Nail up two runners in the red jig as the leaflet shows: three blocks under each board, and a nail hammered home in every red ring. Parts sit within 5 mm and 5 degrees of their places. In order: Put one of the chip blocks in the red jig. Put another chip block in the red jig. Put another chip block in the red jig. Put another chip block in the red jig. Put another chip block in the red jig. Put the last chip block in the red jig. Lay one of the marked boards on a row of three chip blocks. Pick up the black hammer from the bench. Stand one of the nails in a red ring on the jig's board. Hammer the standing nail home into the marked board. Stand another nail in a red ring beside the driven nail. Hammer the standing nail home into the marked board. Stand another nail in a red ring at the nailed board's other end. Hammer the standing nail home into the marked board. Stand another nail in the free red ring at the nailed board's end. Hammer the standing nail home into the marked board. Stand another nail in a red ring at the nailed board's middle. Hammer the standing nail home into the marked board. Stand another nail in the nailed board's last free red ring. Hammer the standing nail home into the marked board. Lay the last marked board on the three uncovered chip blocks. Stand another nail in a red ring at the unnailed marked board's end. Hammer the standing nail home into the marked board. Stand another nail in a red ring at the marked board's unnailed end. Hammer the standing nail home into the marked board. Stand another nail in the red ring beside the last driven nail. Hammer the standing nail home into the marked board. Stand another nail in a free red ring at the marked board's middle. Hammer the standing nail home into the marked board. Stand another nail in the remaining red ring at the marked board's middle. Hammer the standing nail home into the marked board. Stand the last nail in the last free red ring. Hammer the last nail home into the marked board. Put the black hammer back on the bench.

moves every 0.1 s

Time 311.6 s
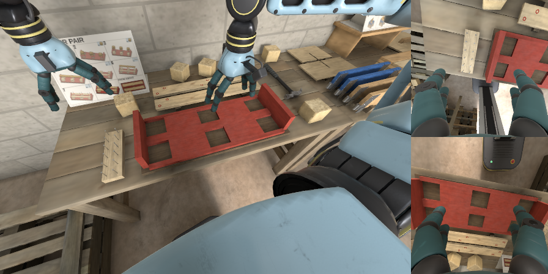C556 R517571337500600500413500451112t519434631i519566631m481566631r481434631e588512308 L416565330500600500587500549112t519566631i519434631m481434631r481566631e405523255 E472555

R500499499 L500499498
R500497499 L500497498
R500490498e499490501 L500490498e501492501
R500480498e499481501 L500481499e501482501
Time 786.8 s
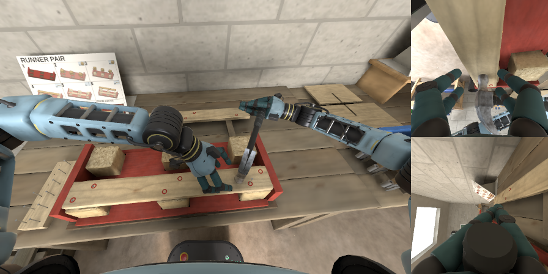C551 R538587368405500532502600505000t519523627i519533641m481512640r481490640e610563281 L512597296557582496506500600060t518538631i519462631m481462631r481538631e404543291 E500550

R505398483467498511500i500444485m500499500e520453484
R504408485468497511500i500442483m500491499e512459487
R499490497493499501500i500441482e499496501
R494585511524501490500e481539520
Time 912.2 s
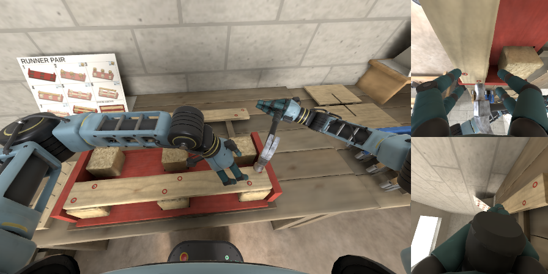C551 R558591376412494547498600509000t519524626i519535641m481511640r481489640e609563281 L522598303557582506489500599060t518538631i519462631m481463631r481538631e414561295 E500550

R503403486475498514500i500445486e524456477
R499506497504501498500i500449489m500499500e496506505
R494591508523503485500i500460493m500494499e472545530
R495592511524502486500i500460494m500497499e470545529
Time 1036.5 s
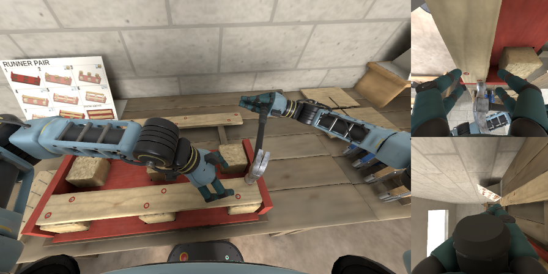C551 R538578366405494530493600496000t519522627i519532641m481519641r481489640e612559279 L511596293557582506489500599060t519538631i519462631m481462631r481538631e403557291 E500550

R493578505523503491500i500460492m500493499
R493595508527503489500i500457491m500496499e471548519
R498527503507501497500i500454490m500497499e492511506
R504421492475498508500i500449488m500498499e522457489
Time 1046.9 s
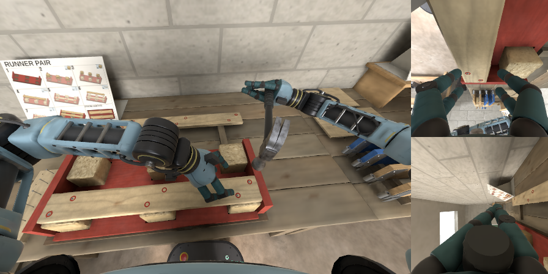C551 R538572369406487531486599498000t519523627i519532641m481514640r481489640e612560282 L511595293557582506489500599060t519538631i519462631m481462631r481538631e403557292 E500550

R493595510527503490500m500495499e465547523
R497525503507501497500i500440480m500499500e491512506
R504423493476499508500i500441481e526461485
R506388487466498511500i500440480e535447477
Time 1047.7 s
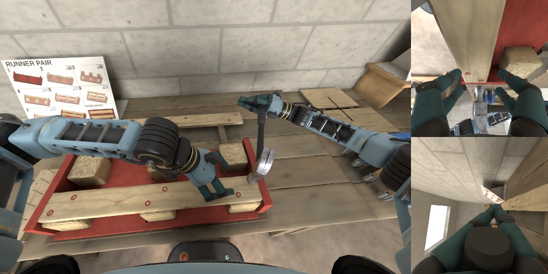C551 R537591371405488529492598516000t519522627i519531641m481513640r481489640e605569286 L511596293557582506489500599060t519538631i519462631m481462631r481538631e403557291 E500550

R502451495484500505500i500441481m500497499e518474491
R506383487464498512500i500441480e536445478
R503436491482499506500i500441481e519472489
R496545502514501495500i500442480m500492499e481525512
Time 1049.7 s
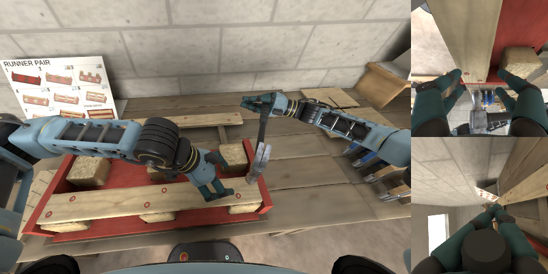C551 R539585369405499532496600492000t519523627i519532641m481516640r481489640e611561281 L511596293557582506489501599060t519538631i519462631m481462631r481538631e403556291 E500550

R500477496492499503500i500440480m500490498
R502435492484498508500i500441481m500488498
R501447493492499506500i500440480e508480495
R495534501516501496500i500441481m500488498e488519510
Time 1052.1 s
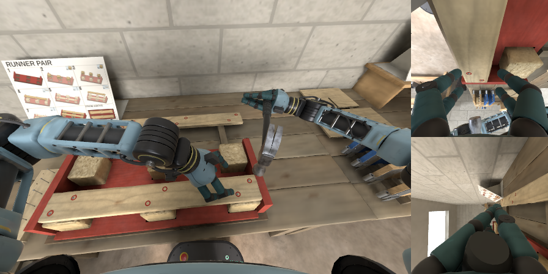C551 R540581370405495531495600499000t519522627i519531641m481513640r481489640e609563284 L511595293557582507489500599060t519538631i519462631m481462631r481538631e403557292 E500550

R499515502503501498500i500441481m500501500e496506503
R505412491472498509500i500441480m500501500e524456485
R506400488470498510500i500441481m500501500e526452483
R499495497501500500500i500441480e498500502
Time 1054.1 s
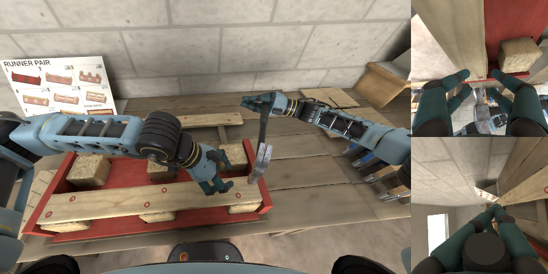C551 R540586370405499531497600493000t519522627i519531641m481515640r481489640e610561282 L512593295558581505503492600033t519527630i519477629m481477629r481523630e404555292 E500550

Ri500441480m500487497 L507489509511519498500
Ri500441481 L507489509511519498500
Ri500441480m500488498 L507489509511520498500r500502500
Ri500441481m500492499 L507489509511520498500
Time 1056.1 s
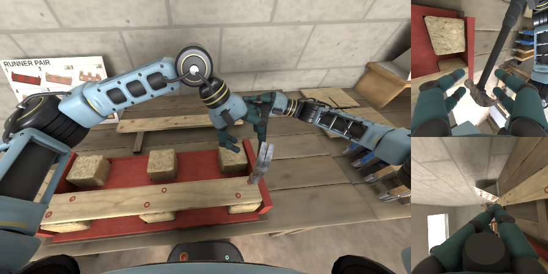C551 R540586370405499531496600493000t519522627i519531641m481510639r481489640e610561282 L527574313558580486582443512049t519533631i519468631m481467631r481533631e424552301 E500550

Ri500441480 L507488509511519498500
Ri500441481m500491498 L507488509511520498500
R499493499495500499500i500441480m500490498 L509493507511518498500
R499483502497500497500i500441481 L513502503509515499500
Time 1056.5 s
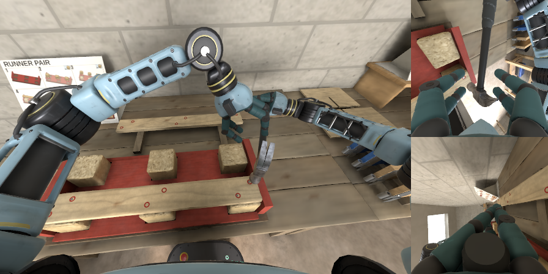C551 R540586370405499531497600493000t519522627i519531641m481515641r481489640e610561282 L529571316556581482580442485049t519533631i519468631m481467631r481533631e430550302 E500550

R499478503499501496500i500441480 L513508500507511499500
R498483502496500497500i500441481m500488498 L509507499
R499492500493500499500i500441480
R499497499i500441481m500487497
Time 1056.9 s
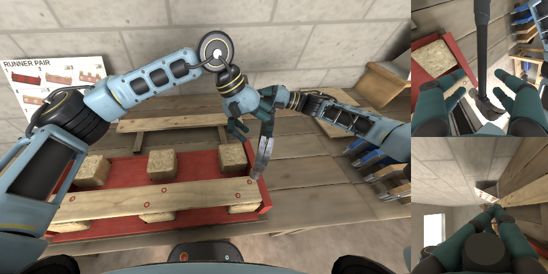C551 R540581371405502532500600495000t519522627i519531641m481515641r481489640e610558282 L533573317554582482578443474049t519533631i519468631m481467631r481533631e434551303 E500550

R499498498492500500500i500441480
Ri500441481
Ri500441480m500486496
R499498498494500500500i500441481
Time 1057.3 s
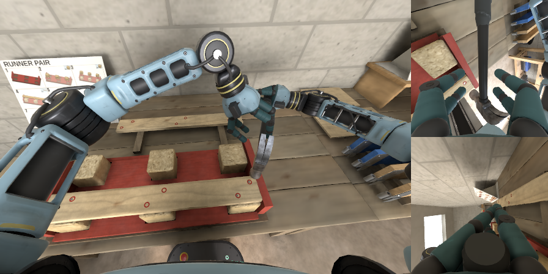C551 R540581371405503532500600493000t519522627i519531641m481510639r481489640e610557282 L533573317554582482578443474049t519533631i519468631m481467631r481533631e434551303 E500550

Ri500441480m500488497
Ri500441481
Ri500441480 L500500498t500495500i500505500m500505500r500495500
Ri500441481 L502501498499500500500
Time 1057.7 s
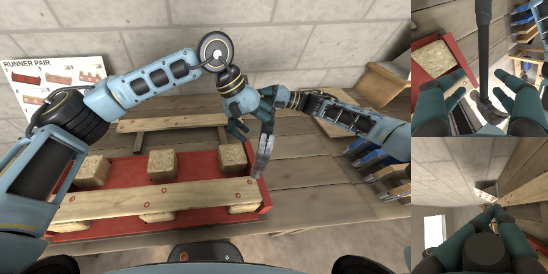C551 R540580371405503532501600492000t519522627i519531641m481509639r481489640e610557282 L533573317554582482578443474048t519532631i519468631m481468631r481532631e434551303 E500550

R498499499494500500500i500441480m500490497 L506504498497500500500t500494500i500505500m500505500r500495500
Ri500441481 L511508498495500500500t500495500i500505500m500505500r500495500
Ri500441480 L512509497495500500500t500493498i500509498m500510498r500490498
R499498498i500441481m500492498 L508507497t500499500i500502500m500503500r500497500
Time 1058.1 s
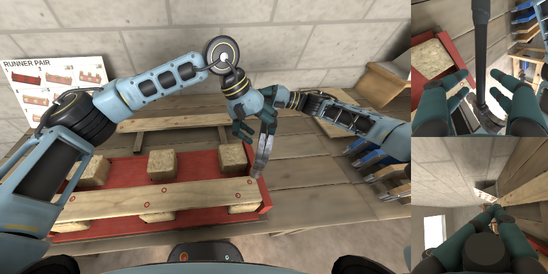C551 R540581371405503532501600492000t519522627i519531641m481507639r481489640e610557282 L537576317554581478578442477033t519524631i519475631m481475631r481525631e438552303 E500550

Ri500441480
Ri500441481m500493499 L499500498
Ri500441480 Lt500495500i500504500m500504500r500495500
Ri500441481 Lm500505500r500495500
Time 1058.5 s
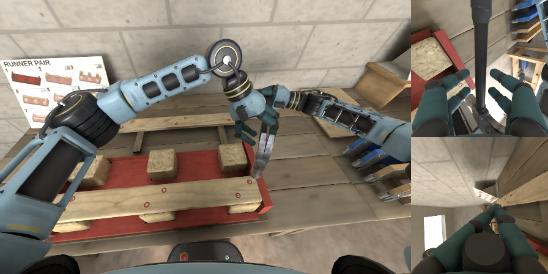C551 R540581371405503532501600492000t519522627i519531641m481512640r481489640e610557282 L538577316554581477578441478032t519524631i519476631m481476631r481524631e438553303 E500550

Ri500441480m500490498 Lt500494500m500505500r500495500
Ri500441481m500491498 Lt500495500i500504500m500505500r500500499
Ri500441480 Lt500495500i500504500m500505500r500501500
Ri500441481m500489498 Lt500500499i500504500m500505500
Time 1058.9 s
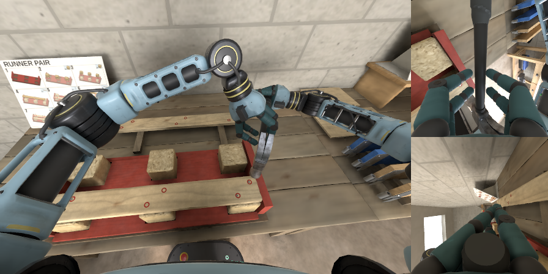C551 R540581371405503532501600492000t519522627i519531641m481515641r481489640e610557282 L538576316554581477578441478020t519518632i519481631m481483631r481521631e438553303 E500550

Ri500441480 Li500504500m500505500
Ri500441481m500488497 Lt500501500i500504500m500499500
Ri500441480m500487497 Li500504500m500498500
Ri500441481 Li500504500m500498500
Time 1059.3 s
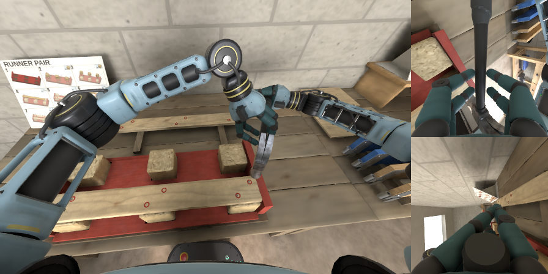C551 R540581371405503532501600492000t519522627i519531641m481511640r481489640e610557282 L538577316554581477578441478018t519519631i519485631m481483631r481521631e438553303 E500550

Ri500441480m500487496 Lt500492497i500512495m500514495r500487496
Ri500441481 Lt500482492i500525487m500528486r500473488
Ri500441480m500488497 Lt500474487i500535477m500537477r500463479
Ri500441481m500488497 Lr500465480
Ri500441480m500489497 Lt500477488i500534477r500466480
Ri500441481m500490497
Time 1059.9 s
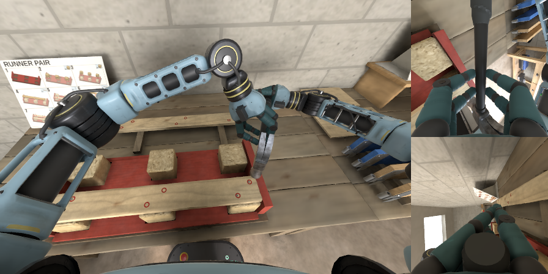C551 R540581371405503532501600491000t519522627i519531641m481506638r481489640e610557282 L538577316554581477578441477013t519516630i519487630m481488630r481517630e439553303 E500550

Ri500441480m500491498
Ri500441481m500494499
Ri500441480
Ri500441481
Ri500441480m500490498 Lt500487495i500521490m500521490r500480491
Ri500441481 Lt500499499i500502499m500502499r500498499
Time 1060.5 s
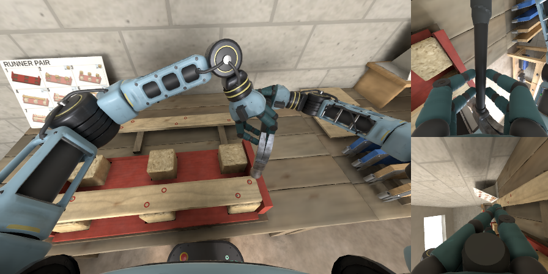C551 R540581371405503532501600492000t519522627i519531641m481514640r481489640e610557282 L538577316554581477578441477014t519517630i519487630m481487630r481518630e439553303 E500550

Ri500441480m500490498 Lt500502500i500498500m500498500r500502500
Ri500441481 Lt500503500i500496500m500496500r500503500
Ri500441480 Lt500507500i500489500m500489500r500507500
Ri500441481m500487497 Lt500509500i500488500m500488500r500509500
Ri500441480 Lt500505500i500492500m500491500r500505500
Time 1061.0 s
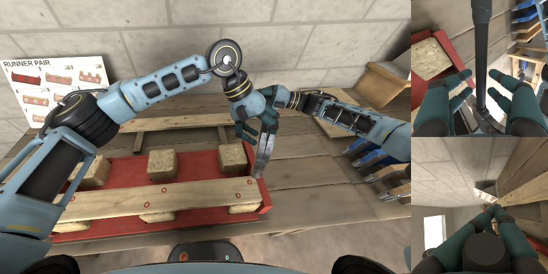C551 R540581371405503532501600492000t519522627i519531641m481514640r481489640e610557282 L538576316554581477578441478031t519525630i519478631m481478631r481525630e438553303 E500550

Ri500441481m500487497 Lt500501500m500496500
Ri500441480m500486496 Lt500499501r500499501
Ri500441481
Ri500441480
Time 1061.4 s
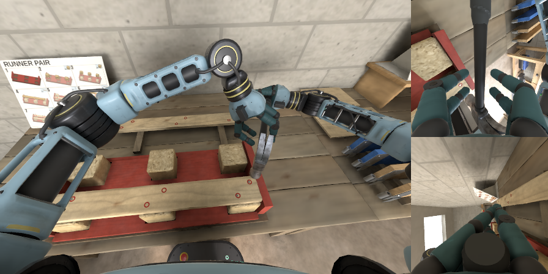C551 R540581371405503532501600492000t519522627i519531641m481508639r481489640e610557282 L538577316554581477578441478035t519526631i519474631m481474631r481526631e438553303 E500550

Ri500441481
Ri500441480
Ri500441481
Ri500441480m500492498 L499500498t500499500i500501501m500501501r500499500
Ri500441481m500493498 L500501496
Ri500441480 L501502496t500495500i500505500m500504500r500494500
Ri500441481m500493499 L500501496501499500500i500506500m500505500
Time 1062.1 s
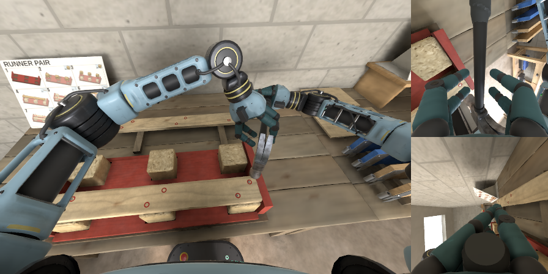C551 R540581371405503532501600492000t519522627i519531641m481507638r481489640e610557282 L538577316554581477578441478032t519524631i519476631m481475631r481524631e439553303 E500550

Ri500441480 Lt500495500i500506500m500506500r500494500
Ri500441481 Lt500495500i500506500m500505500r500494500
Ri500441480m500490498 L499499499500500500500t500495500i500506500m500505500r500494500
Ri500441481m500490498 Lt500495500i500506500m500505500r500500499
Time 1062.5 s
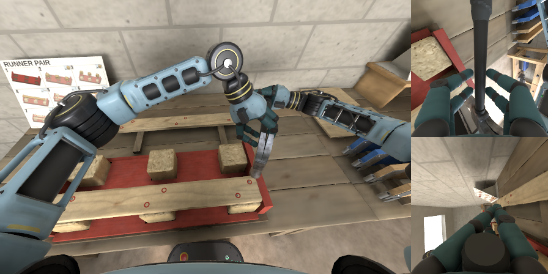C551 R540581371405503532501600492000t519522627i519531641m481514640r481489640e610557282 L538577316554581478578442478018t519518631i519483631m481482631r481517632e438553303 E500550

Ri500441480 Li500506500m500505500
Ri500441481 Lt499500500i500500499m500506500
Ri500441480 Lt499490496i500514494m500513495r500485495
Ri500441481m500488497 Lt500480491i500527486m500525487r500471487
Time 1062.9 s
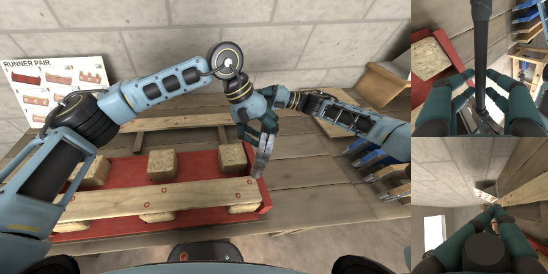C551 R540581371405503532501600492000t519522627i519531641m481514640r481489640e610557282 L538577316554581478578442478016t518517632i519485631m481485632r481518630e438553303 E500550

Ri500441480 Lt500472485i500537476m500535476r500461477
Ri500441481m500488497 Lt500474486r500464478
Ri500441480m500487496
Ri500441481m500487496 Li500537476r500465479
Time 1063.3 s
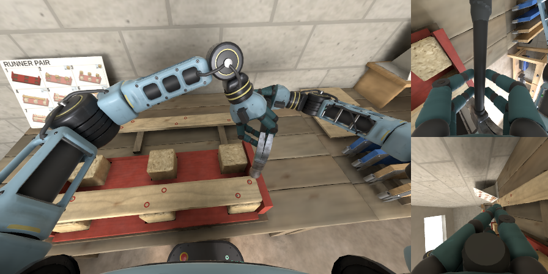C551 R540581371405503532501600491000t519522627i519531641m481509639r481489640e610557282 L538577316554581478578442478013t518515630i519486631m481486631r481515630e438553303 E500550

Ri500441480m500489497 Lm500535476
Ri500441481
Ri500441480m500492498
Ri500441481m500492498
R499499498501500500500t500507495i500482499m500503501r500498500
Rt500486507i500495500m500516502r500485501
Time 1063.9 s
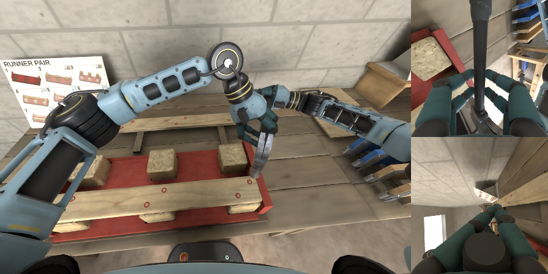C551 R540581371405502532500600494000t519520629i519532641m481510639r481488640e610558282 L538578316554581478578442478013t518515630i519486631m481485631r481515630e438553303 E500550

Rt500459513i500514498m500536500r500465499
R499499499t500433508i500528494m500543495r500457495
Rt500428496i500538489m500539492r500462492
Rt500452491i500524491
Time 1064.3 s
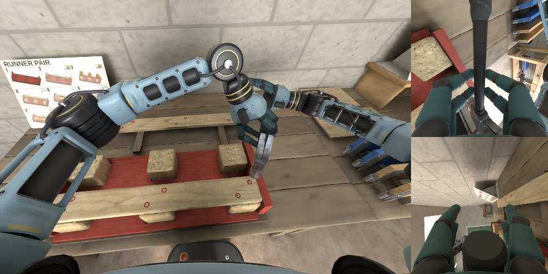C551 R540581371405503532500600492094t519448637i519559635m481554636r481446636e610558282 L538578316554581478578442478013t518514630i519485631m481485631r481514630e438553303 E500550

Rm500517494r500484494
Rt500492496
Rt500497499i500502499
R498499497
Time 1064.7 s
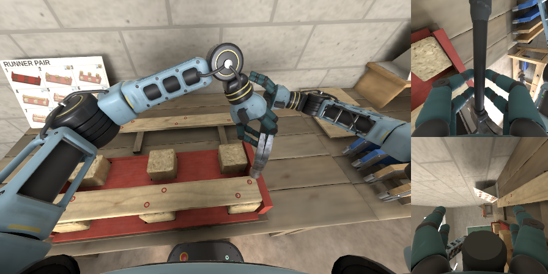C551 R540581371405503532500600492112t519434631i519566631m481565631r481435632e610558282 L538578316554581478578442478013t518514630i519485631m481485631r481514630e438553303 E500550

R497499494501499500500 Lt500476488m500536476
R496498489e503498497
R494498484503498501500e505498493
R494498483
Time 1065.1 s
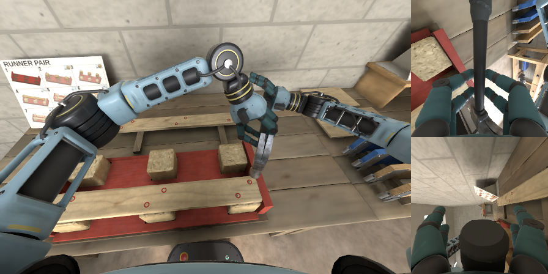C551 R539580368405502531500600494112t519434631i519566631m481566631r481434631e612557280 L538578316554581478578442478013t518514630i519485631m481485631r481515630e438553303 E500550

R495498488
R497499494501499500500
hold
hold
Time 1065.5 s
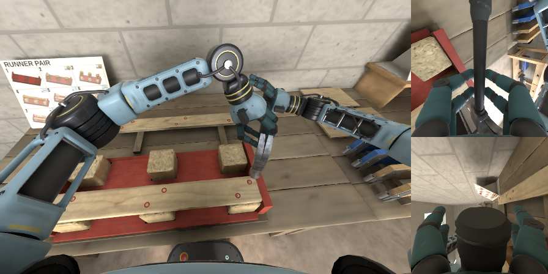C551 R538581366405501530500600495112t519434631i519566631m481566631r481434631e613557279 L538578316554581478578442478013t518514630i519485631m481485631r481515630e438553303 E500550

hold
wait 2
Rt500511504i500493503m500493503r500507503 Li499537476m499537475r499465479
Rt500540509i500478508m500481507r500521507
Rt500566504i500460509m500461509r500539509
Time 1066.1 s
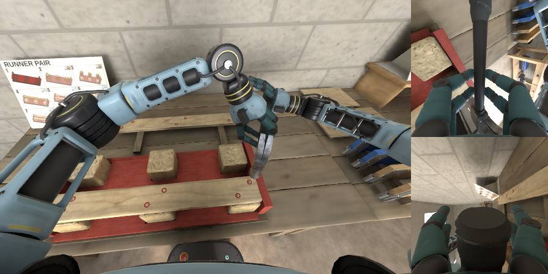C551 R538581366404501530500600495095t519448636i519559634m481560634r481441634e613557279 L538578316554581478578442478013t518514630i519485631m481485631r481515630e438553303 E500550

Rt500582485i500451505m500456506r500549505
Rt500563478i500465502m500466502r500533502
Ri500481500m500482500
Rt500520487m500494500
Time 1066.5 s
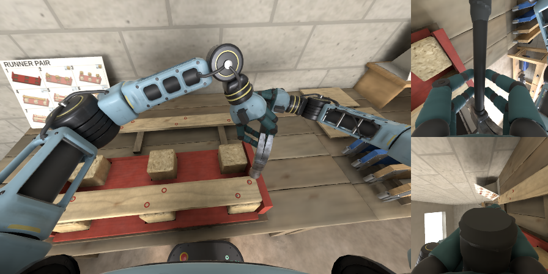C551 R538581366404501530500600495000t519519629i519529641m481518640r481483640e613557279 L538578316554581478578442478013t518514630i519485631m481485631r481515630e438553303 E500550

Rt500518486i500484499m500496500r500505500
Rt500519485i500483499m500496500r500505500
Rt500521484i500480498m500495499
Rt500523481i500477498m500492499r500503499
